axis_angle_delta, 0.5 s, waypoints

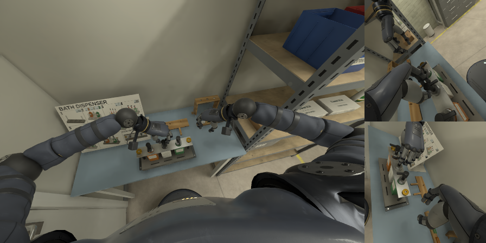R 404 -204 218, 0 0 -100, 71 70 0, 34, tips 15 22 124, 24 71 126, 7 71 125, -10 40 66, -22 39 60. L 398 12 186, 0 0 -100, 6 100 0, 16, tips 14 -30 125, 24 -62 127, 6 -61 126, -10 -40 66, -21 -39 59. Base. Camera 119 -16 729, 56 -13 -82, -23 -97 0

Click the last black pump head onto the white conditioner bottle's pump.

right position: 0.1 0.0 0.0; thumb: 0.0 0.0 0.0; index: 0.0 0.0 0.0; ring: 0.0 0.0 0.0; little: 0.0 0.0 -0.1
left position: 0.1 0.0 -0.1; rotation: 0.01 0.00 1.00 4.0; gripper: 0.0; thumb: 0.2 -1.7 -0.5; index: -0.2 1.1 -0.4; middle: 0.0 0.7 -0.3; ring: 0.0 0.0 -0.5; little: 0.1 -0.1 -0.4
base: 0.0 0.0 0.0
